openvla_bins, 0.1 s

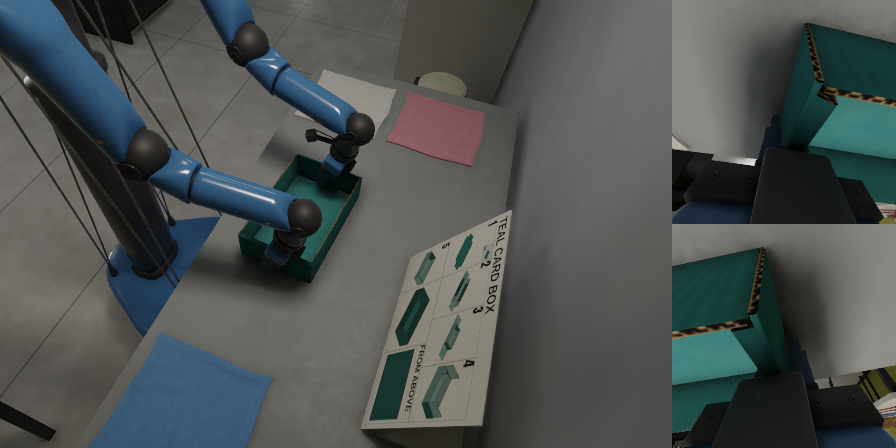R -154 85 1062, -40 43 80, -39 71 -58, 20. L -35 -126 1222, -39 41 82, -41 72 -55, 13. Base. Camera 934, 6 -60 -80

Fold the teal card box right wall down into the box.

128 128 128 128 128 128 54 128 129 129 128 128 128 25 128 128 128
